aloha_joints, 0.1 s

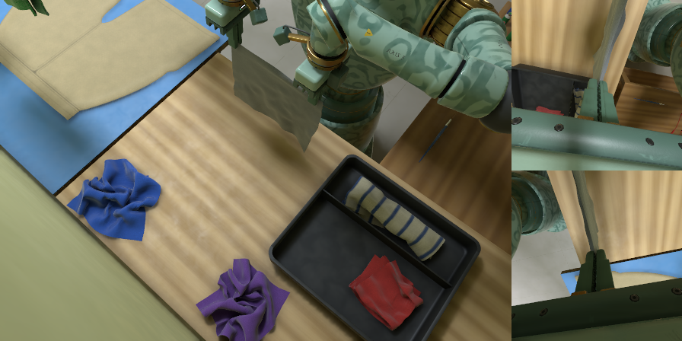R joints 129 36 -87 117 155 -117 32, 412 -120 259, 0 1 -100, 100 0 0, 2. L joints 132 32 -92 114 155 -113 30, 417 101 261, 0 0 -100, -100 0 0, 2. Torso joints 214. Base. Camera 856 304 933, -32 -26 -91, -65 76 1
[2.306, 0.555, -1.597, 1.990, 2.700, -1.979, 0.519, 0.02, 2.245, 0.630, -1.524, 2.047, 2.705, -2.042, 0.561, 0.02, 0.214, 0.000, 0.000, 0.000]

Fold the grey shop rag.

[2.285, 0.554, -1.602, 1.996, 2.671, -1.969, 0.517, 0.01, 2.224, 0.629, -1.528, 2.049, 2.678, -2.036, 0.556, 0.00, 0.214, 0.000, 0.000, 0.000]
